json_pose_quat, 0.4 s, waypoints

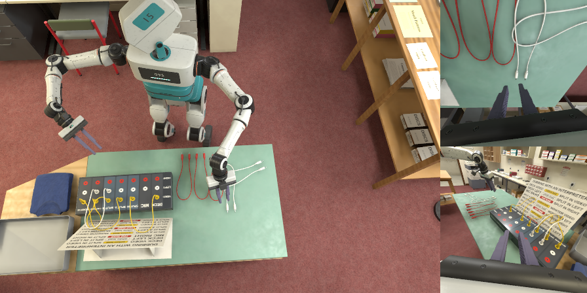R 553 -229 198, 46 75 -48, 85 -53 0, 26. L 675 409 109, 41 18 -90, -42 91 -1, 29. Base. Camera 962 401 1507, -37 -3 -93, -15 99 2
{"right": {"position": [0.553, -0.229, 0.198], "rotation": [0.248, -0.752, -0.418, -0.445], "gripper": 0.026}, "left": {"position": [0.675, 0.409, 0.109], "rotation": [0.224, -0.211, 0.950, 0.047], "gripper": 0.029}, "base": [0.000, 0.000, 0.000]}

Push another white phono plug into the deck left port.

{"left": {"position": [0.686, 0.434, 0.089], "rotation": [0.254, -0.118, 0.959, 0.029]}}
